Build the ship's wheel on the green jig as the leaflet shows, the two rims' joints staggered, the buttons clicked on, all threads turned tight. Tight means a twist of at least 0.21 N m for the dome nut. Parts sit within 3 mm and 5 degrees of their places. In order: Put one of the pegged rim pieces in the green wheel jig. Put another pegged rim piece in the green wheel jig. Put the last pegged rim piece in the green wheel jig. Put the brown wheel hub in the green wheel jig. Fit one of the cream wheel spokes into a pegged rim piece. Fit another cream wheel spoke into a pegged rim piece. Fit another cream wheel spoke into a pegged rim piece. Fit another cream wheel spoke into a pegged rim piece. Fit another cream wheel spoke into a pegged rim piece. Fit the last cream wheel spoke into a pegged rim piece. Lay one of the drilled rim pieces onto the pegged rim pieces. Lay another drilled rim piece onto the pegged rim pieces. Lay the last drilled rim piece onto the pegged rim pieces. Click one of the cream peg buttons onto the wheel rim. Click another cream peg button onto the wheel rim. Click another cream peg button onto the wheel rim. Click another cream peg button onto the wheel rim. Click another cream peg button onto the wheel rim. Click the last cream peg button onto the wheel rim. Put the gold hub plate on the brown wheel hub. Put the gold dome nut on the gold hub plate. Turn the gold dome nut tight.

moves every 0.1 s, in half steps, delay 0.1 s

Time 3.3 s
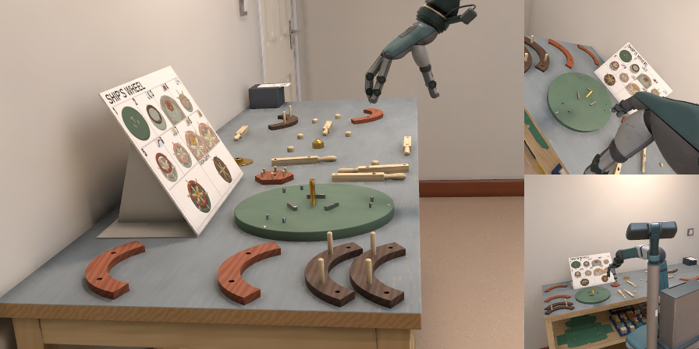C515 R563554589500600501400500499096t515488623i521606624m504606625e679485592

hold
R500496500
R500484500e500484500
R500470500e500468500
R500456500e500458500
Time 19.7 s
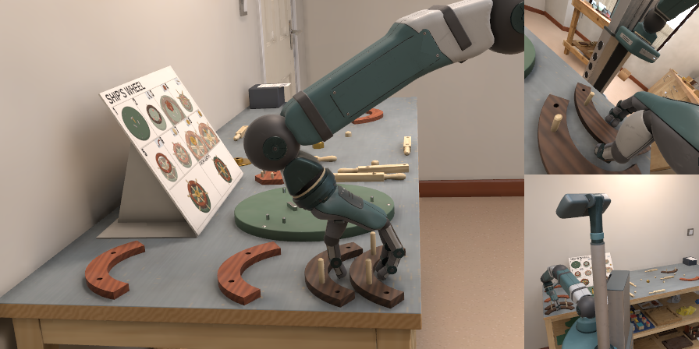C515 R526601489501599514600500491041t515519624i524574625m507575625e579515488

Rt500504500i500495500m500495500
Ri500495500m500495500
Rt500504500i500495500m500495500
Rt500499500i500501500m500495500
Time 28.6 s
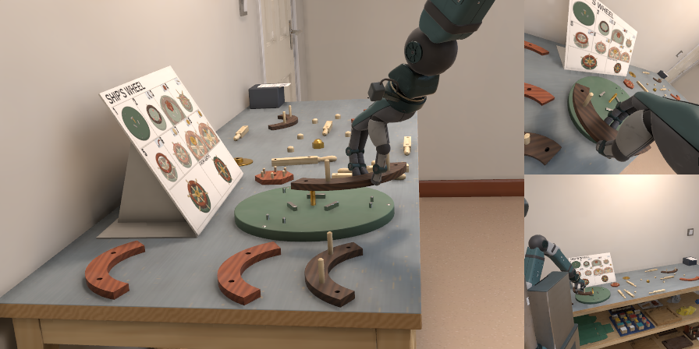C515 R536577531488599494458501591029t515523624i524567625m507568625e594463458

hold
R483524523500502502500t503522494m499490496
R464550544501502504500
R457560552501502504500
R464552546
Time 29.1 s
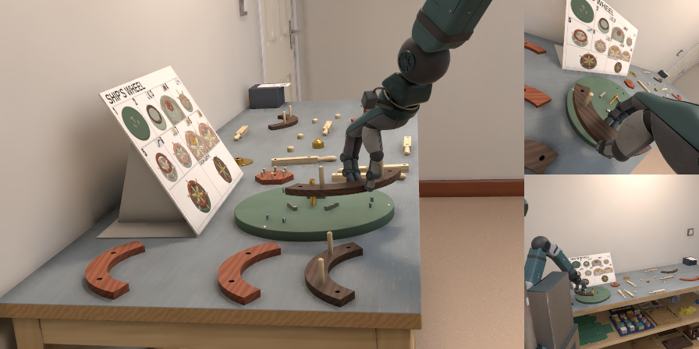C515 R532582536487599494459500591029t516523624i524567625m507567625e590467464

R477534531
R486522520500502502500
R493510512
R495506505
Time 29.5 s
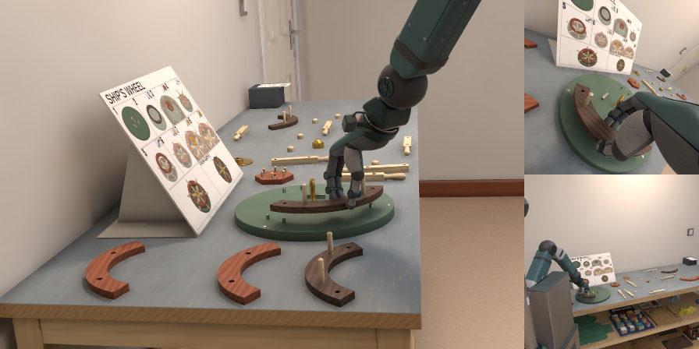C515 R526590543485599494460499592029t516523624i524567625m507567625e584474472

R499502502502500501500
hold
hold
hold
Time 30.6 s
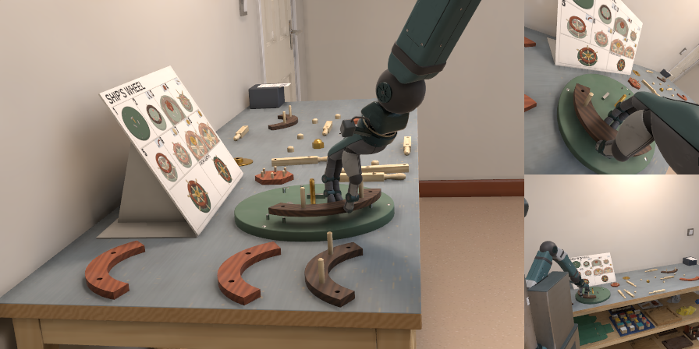C515 R526592544486599495459499591029t516523624i524567625m507567625e583475474

R500520500
R500514500
R500508500
R500504500
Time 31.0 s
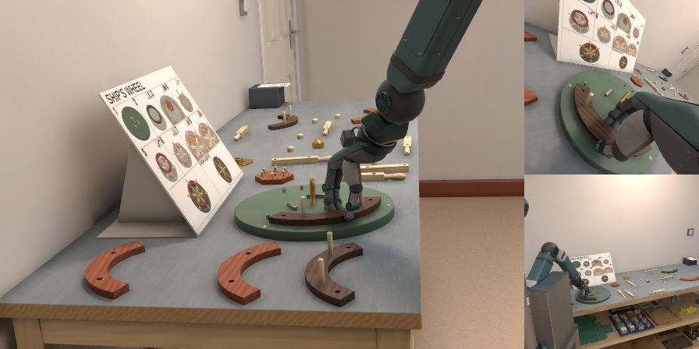C515 R526596544486599495459499591029t516523624i524567625m507567625e582477475

R500502500
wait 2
Rt501511498i500494499m499495499
Rt500499500i500499500m500499500
Rt500498500i500502500m500502500
Rt500496500i500504500m500504500
Rt500494500i500509500m500509500
R500502500t500494500m500510500
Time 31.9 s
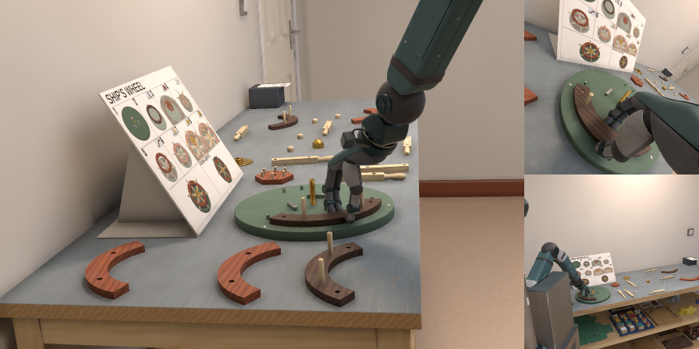C515 R526596544486599495459499591034t516520624i524570626m506569625e581478476

Rt500498500m500510501
Rm500507501
R500482498m500506501
R497450495500498500500
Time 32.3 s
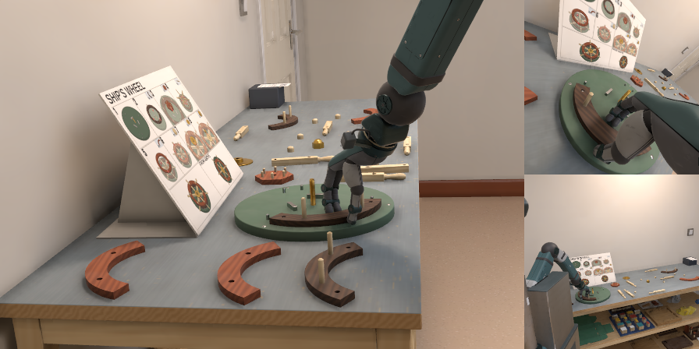C515 R526596544486599495459499591047t516516624i524577626m506577625e581478476

R490436478503490497500m500499500
R483454449506478492500m500496500
R476478430507470488500
R471492425507468488500m500497500
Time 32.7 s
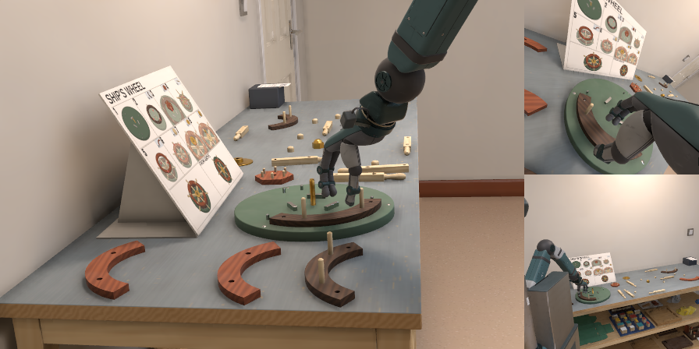C515 R525586539489599496452498588047t516516624i524577626m506580625e584471469

R473498424507466488500
R473500424509466487500
R473500424508466490500
R473500424508466490500
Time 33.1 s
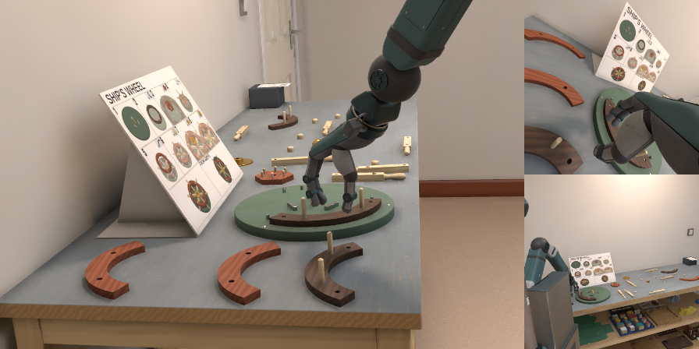C515 R520585523498600501432498573046t516516624i524577626m506577625e583468461

R473500424508466490500
R471500425510466491500
R475506432509470494500
R480516447507476494500
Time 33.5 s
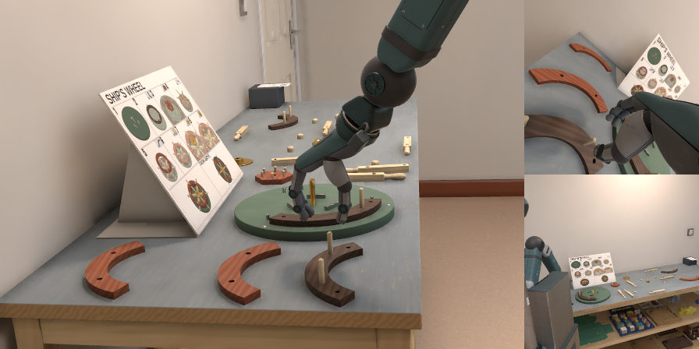C515 R515585508504600508416499554046t516516624i524577626m506577625e582466455

R487522466503484495500
R492522484
R496516493
R500510498
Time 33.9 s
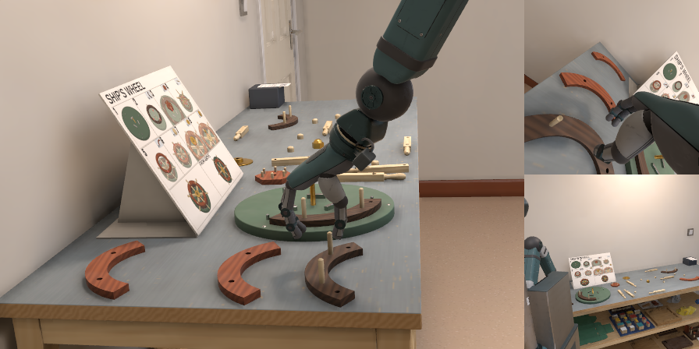C515 R512589501506599512410500543046t516516624i524577626m506577625e580467454

R500504500
R500502500
hold
hold
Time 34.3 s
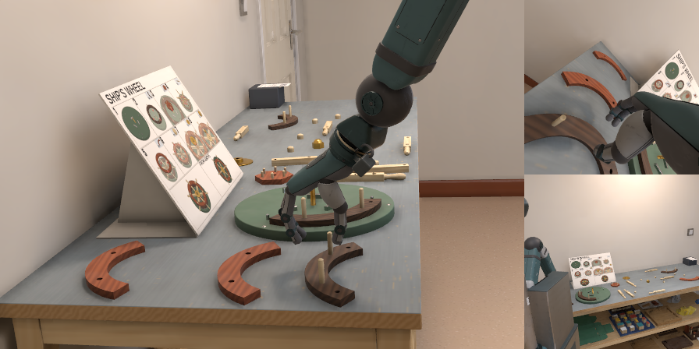C515 R512591501506599512410500543046t516516624i524577626m506577625e579467454

R502522500t499499500i500501500m500502500
R502542501
R500544502
R500532502t500499500
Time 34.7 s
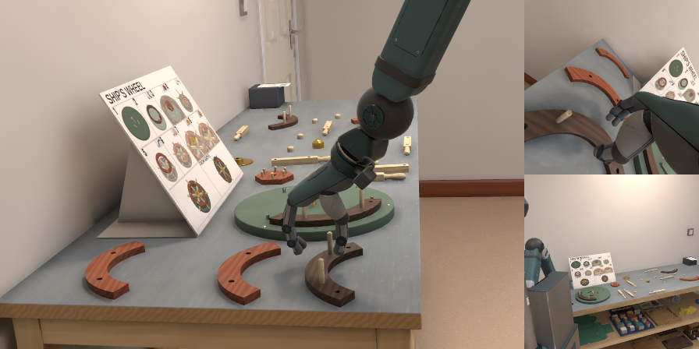C515 R512596501507599512410501543048t515516624i524578626m506578625e576469456

R500520500
R500514500
R500508500
R500506500
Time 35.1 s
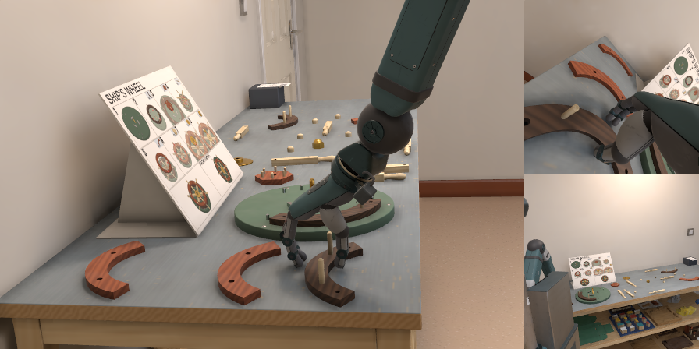C515 R512601501506599512410500543048t515515624i524578626m506579625e573472459

hold
R500502500500500500500
R502502500
hold
Rt500505500i500495500m500495500
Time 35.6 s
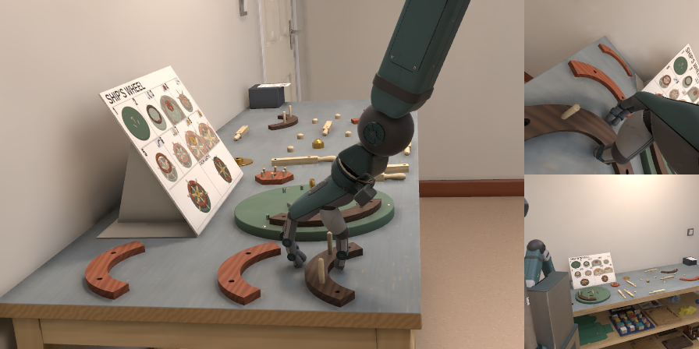C515 R512601501506599513410500543048t515515624i524578626m506579625e573472459

hold
Rt500505500m500495500
Rt500504500i500494500m500495500
Rt500504500i500494500m500495500
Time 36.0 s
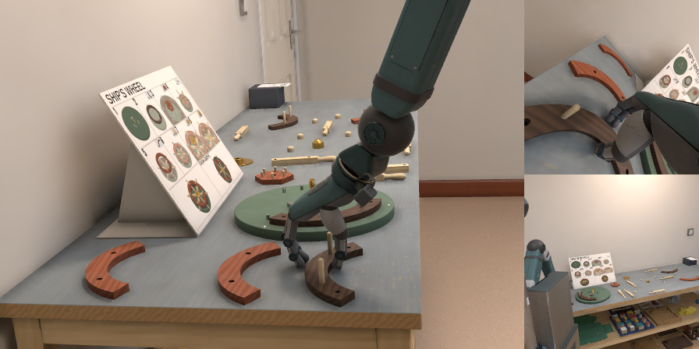C515 R512601501506599513410500543040t515519624i524575626m506574625e573472459

Rt500504500i500494500m500495500
Rt500504500i500493500m500495500
Rt500499500i500493500m500499500
Rt500499500i500493500
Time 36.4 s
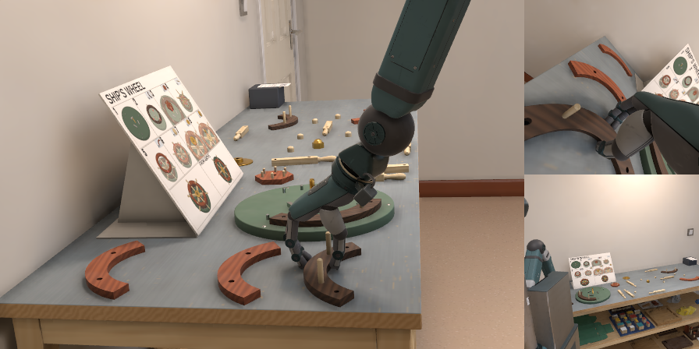C515 R512601501506599513410500543032t515523625i524570626m506569626e573472459

Rt500506499i500496499m500497499
R502504500t501516497i499494498m500493498
Rt502525493i499490496m500490496
R500498500t502524493i498489496m499489496
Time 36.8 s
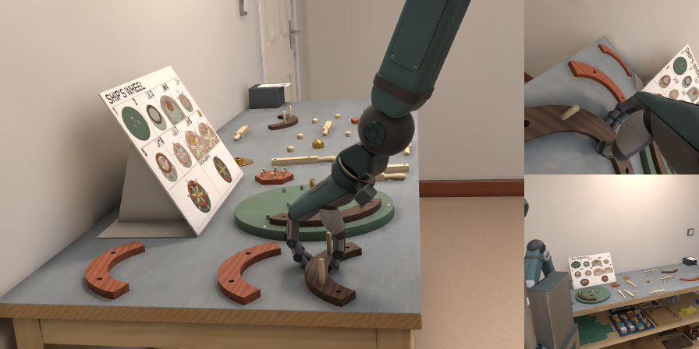C515 R512600501506599513410500543030t515523625i524567626m506568625e573472459

R497468497i498488496
R490434492500498500500m499488496
R476414479499496502500
R463416466498492500500m500489496
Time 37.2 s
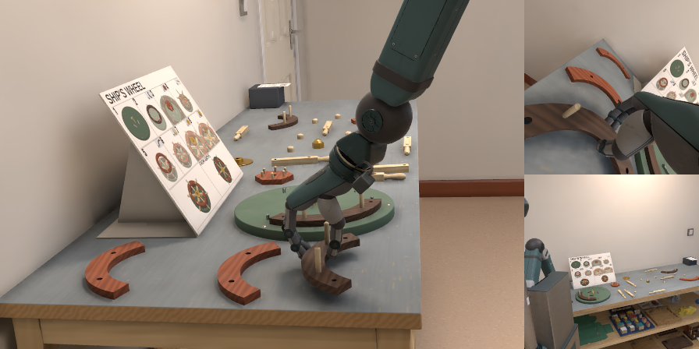C515 R511594500506599512410500543028t515524624i523567625m506567625e576469456

R457424461498492500500
R463436466498492500500
R476462479498496500500
R489486490
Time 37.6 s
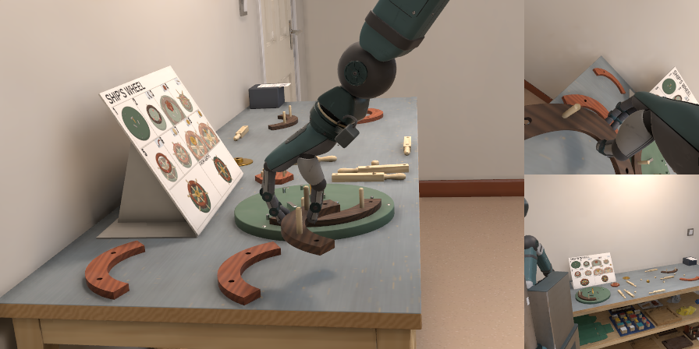C515 R503578493504599511407500538028t515524624i523567625m506567625e583463448

hold
hold
hold
B493500499
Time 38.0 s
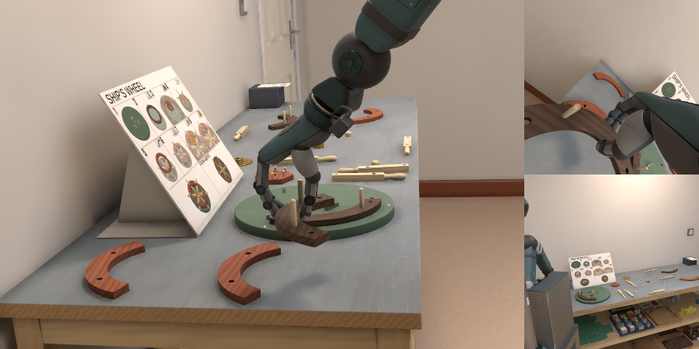C515 R502576492504599511407500537028t515524624i523567625m506567625e583463447

B480500496
B466500493
B454500490
B445501488
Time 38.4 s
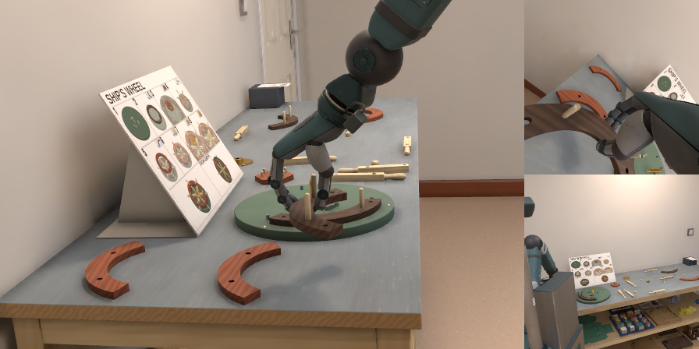C515 R509576501504599511408500538028t515524624i523567625m506567625e588463453

B439501486
B436501487
B437501488
R500500498 B442501488
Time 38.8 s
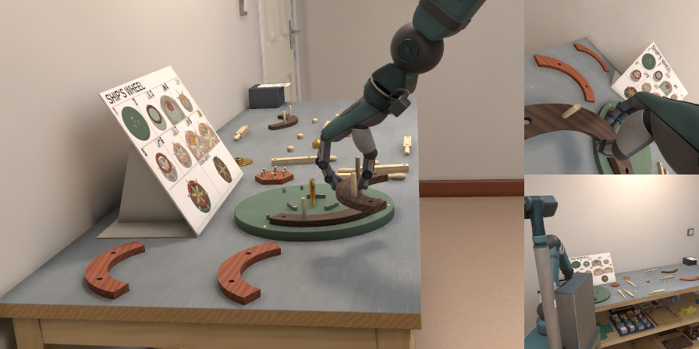C515 R530576524505599510409500542028t515524624i523567625m506567625e606463472

B450501490
B459500493
B472500495
B486500497
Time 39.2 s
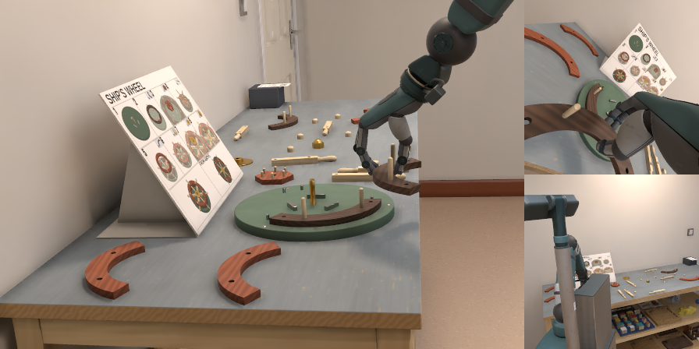C515 R546576541505599510410500544028t515524624i523567625m506567625e622463489

hold
hold
hold
hold
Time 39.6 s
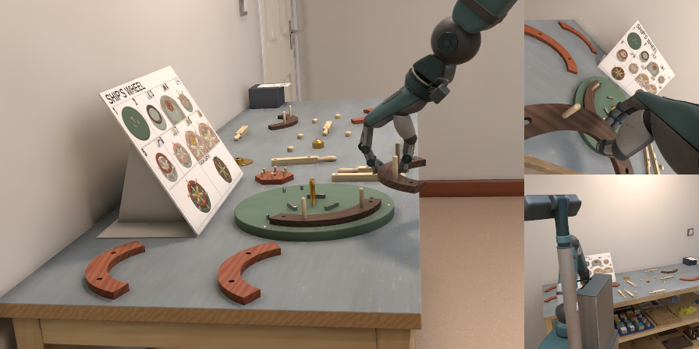C515 R547576543505599510411500545028t515524624i523567625m506567625e624463491

hold
hold
R477490514
R452482531
R431486544
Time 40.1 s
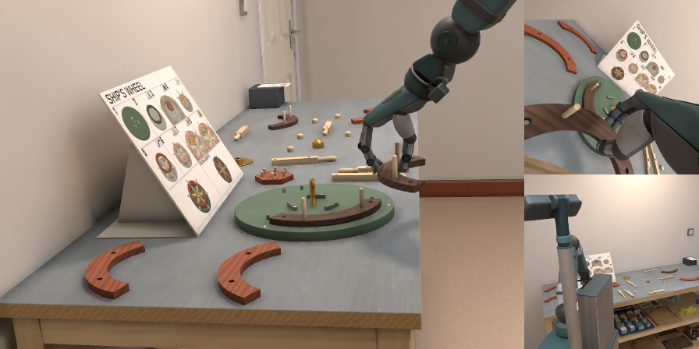C515 R546576544505599510411500545028t515524624i523567625m506567625e623463492

R418496552
R413500555500498500500
R411500556
R411498557
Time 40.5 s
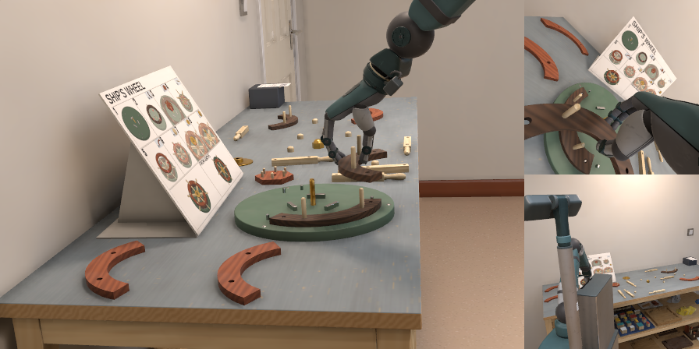C515 R529574555505599510410501544028t515524624i523567625m506567625e613471499

R413500557
R413500555
R413500555
R411500556
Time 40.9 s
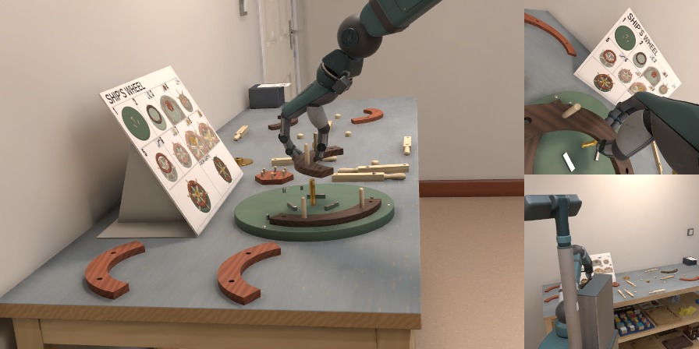C515 R511574567506599510410501544028t515524624i523567625m506567625e602484507

R415506555
R429532545
R448560532
R471566516t501523493i499489497
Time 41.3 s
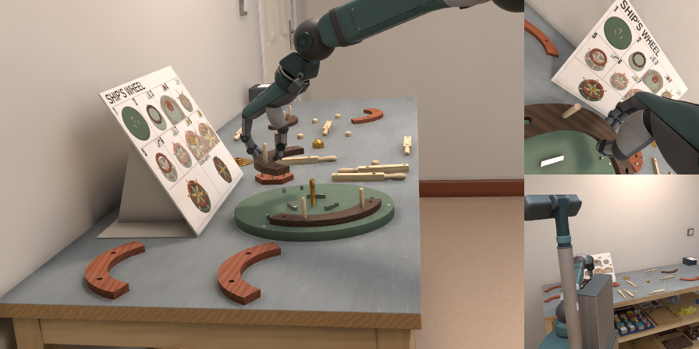C515 R494577578506599509410501544028t515524624i523567625m506567625e590506514

R489556505
R498536500
R502524500
R500512500
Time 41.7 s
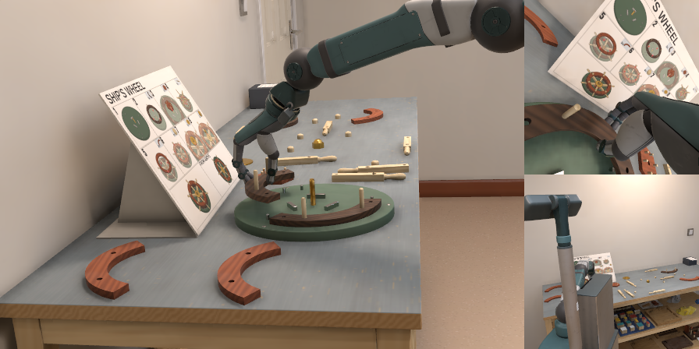C515 R490588580505599510410500544028t515524624i524567625m506567625e587518517

R500508498
hold
hold
hold
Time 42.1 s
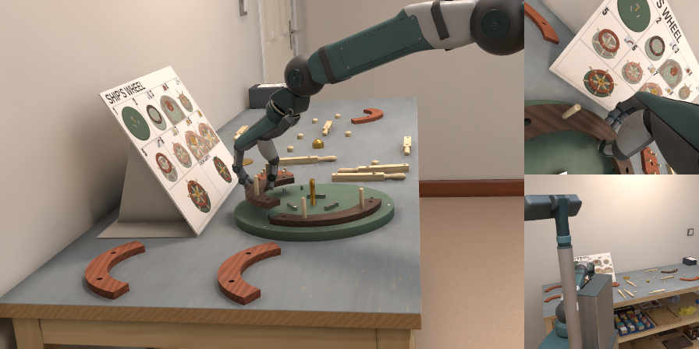C515 R490590580505599510410500544028t515524624i524567625m506567625e586518517

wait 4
R502504500
R502510500500502502500
R500516500
R500520500
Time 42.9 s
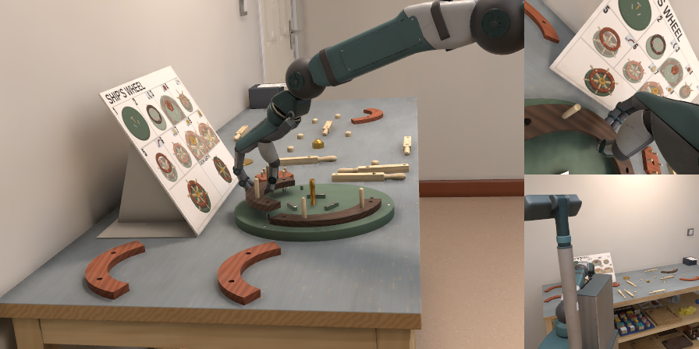C515 R490592580504599510410499544028t515524624i524567625m506567625e586518517

R500522500
R500516500
R500508500
R500504500
